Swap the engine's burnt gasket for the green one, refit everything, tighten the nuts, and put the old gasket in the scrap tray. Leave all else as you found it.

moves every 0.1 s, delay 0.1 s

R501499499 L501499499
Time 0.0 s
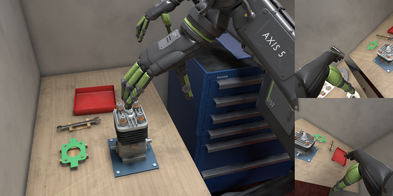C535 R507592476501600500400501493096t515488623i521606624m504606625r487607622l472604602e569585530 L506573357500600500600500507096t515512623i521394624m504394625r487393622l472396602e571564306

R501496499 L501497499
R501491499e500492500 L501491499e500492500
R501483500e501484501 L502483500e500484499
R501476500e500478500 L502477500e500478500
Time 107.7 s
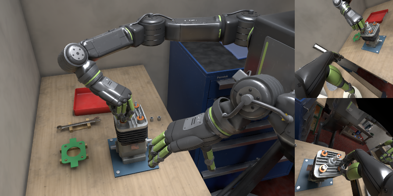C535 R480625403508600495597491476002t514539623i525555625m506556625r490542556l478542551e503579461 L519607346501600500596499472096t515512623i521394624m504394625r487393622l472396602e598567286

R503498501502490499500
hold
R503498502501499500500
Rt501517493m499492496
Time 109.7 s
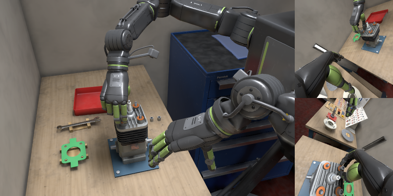C535 R480624404500600504485504401017t515531624i524563625m507563625r490541566l479540559e512565494 L519607346501600500596500472096t515512623i521394624m504394625r487393622l472396602e598568286

R501499500499537500500
R501499500498536500500
R501499501499537501500e497503496
R501499501499540502500
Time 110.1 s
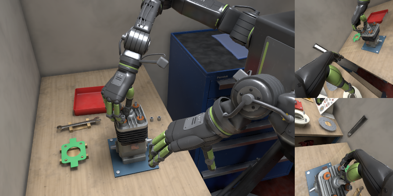C535 R481624404502600501436503424017t515531624i524563625m507563625r490540566l478539560e514558495 L519607346500600500596500472096t515512623i521394624m504394625r487393622l472396602e598568286

R501499501497542504500
R501498500498546505500
R502499499499552506500
R502499498500555507500e486493442
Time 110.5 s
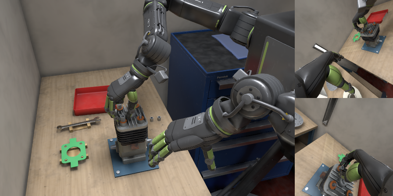C535 R481624404498600498402497480017t515531624i524563625m507563625r490540566l478539560e510559488 L519607346501600500596500472096t515512623i521394624m504394625r487393622l472396602e598568286

R502499498501555508500
R502499499503555507500e494498434
R502500499505555505500e504486429
R501500499506556504500e512483429
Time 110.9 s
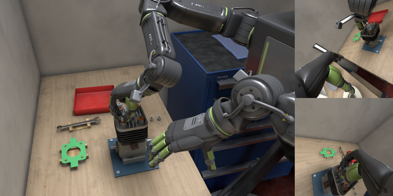C535 R481625403489599506420488559017t515531624i524563625m507563625r490540566l478539560e506557463 L519607345500600500596500472096t515512623i521394624m504394625r487393622l472396602e598568286

R500498499505556503500e511499441
R501498499504547502500
R500499500502534501500
R500499502501520500500
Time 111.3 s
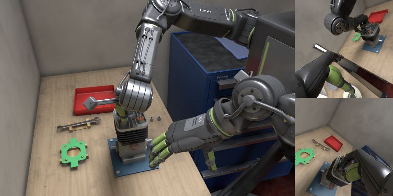C535 R481625403494598519477480595017t515531624i524563625m507563625r490540566l478539560e510556438 L520607345500600500596500472096t515512623i521394624m504394625r487393622l472396602e598567286

R501499502
R501499501500501500500
hold
Rt500502500i500498500m500498500
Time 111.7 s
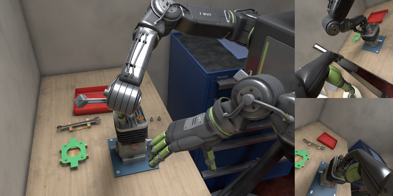C535 R481625403498598520494479598017t515531624i524563625m507563625r490540566l478539560e510559435 L520607345500600500596500472096t515512623i521394624m504394625r487393622l472396602e598567286

Rt500504500i500495500m500496500
R501500502499499500500m500496500
R501500502499498500500t500504500i500495500m500496500
R501499502500498500500t500499500i500495500m500496500
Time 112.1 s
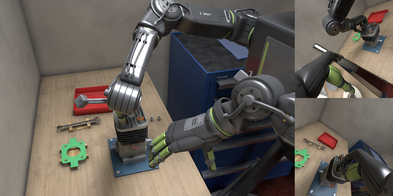C535 R481625403498598520493480598011t515533624i524558625m507559625r490540566l478539560e510559435 L519607345500600500596500472096t515512623i521394624m504394625r487393622l472396602e598567286

R501499502500491500500i500495500m500496500
R501499502499480500500i500499500m500495500e501487509
R502499502497466499500t500506499i499498499m500499499
R502499503496454498500t501512497i499496498m499498498r500500498l501501498
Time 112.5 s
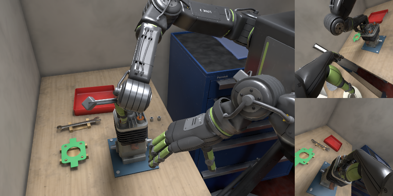C535 R481625403494598518472481594009t515532624i524556626m507556626r490540566l478539560e510556437 L519607345500600500596500472096t515512623i521394624m504394625r487393622l472396602e598567286

R501499503495448497500t501516495i498493497m499497497r500500497e500477543
R501498503495446496500t501515495i498492497l501500497
R500498504496446494500m500496499r500500497l501500497
R499498504498446493500r500500497e504497562
